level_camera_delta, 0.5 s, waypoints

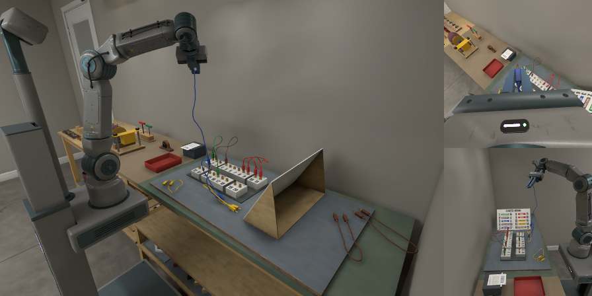R -110 50 1020, 2 62 78, 100 0 -2, 12. Base. Camera 629, -1 36 93, 100 4 0

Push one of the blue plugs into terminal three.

R500500501501499500488 B500500500
